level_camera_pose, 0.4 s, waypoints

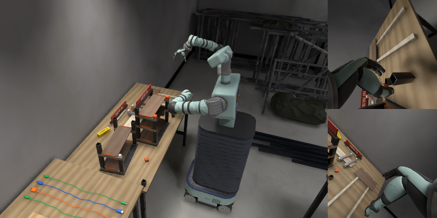R 145 866 1910, 0 100 0, -94 1 34, 81, tips 13 -10 103, 18 89 104, 3 90 105. L 101 1227 1727, -41 90 -17, 37 -1 -93, 43, tips 12 -11 104, 18 -67 105, 3 -67 105. Base. Camera 1336, 1 59 81, 100 -1 0
R536716728500600500406501534081t500500500i500500500m500500500 L525807682459590483537499407043t500500500i500500500m500500500 B500500500

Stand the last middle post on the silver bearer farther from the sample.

L525811682459590484536499407038t501497500i500502500m500501500
